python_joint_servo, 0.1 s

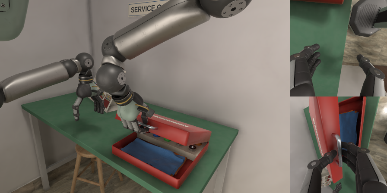R joints 78 15 -121 118 -71 -63 10, 445 -56 192, 60 5 -80, -79 -8 -60, 8, tips 0 -13 145, 23 12 147, 0 12 147, -23 12 147. L joints -5 -6 10 112 -18 -107 11, 417 254 144, 0 0 -100, -100 -8 0, 99, tips 0 59 145, 23 -57 147, 0 -58 147, -23 -58 147. Torso joints 922. Base. Camera 20 -442 481, 71 63 -31, 67 -74 2
right.servo_j([1.364, 0.256, -2.110, 2.055, -1.243, -1.091, 0.176])
right.gripper.move(0.008)
right.move_thumb(0.000, -0.013, 0.145)
right.move_index(0.023, 0.012, 0.147)
right.move_middle(0.000, 0.012, 0.147)
right.move_ring(-0.023, 0.012, 0.147)
left.servo_j([-0.095, -0.103, 0.179, 1.958, -0.310, -1.860, 0.187])
left.gripper.move(0.099)
left.move_thumb(0.000, 0.059, 0.145)
left.move_index(0.023, -0.057, 0.147)
left.move_middle(0.000, -0.058, 0.147)
left.move_ring(-0.023, -0.058, 0.147)
torso.move(0.922)
base.move(0.000, 0.000, 0.000)

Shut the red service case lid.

right.servo_j([1.339, 0.235, -2.156, 2.028, -1.189, -1.123, 0.164])
right.gripper.move(0.007)
right.move_index(0.023, 0.010, 0.147)
right.move_middle(0.000, 0.011, 0.147)
right.move_ring(-0.023, 0.011, 0.147)
left.servo_j([-0.096, -0.103, 0.179, 1.957, -0.310, -1.858, 0.187])
left.move_middle(0.000, -0.057, 0.147)
left.move_ring(-0.023, -0.057, 0.147)
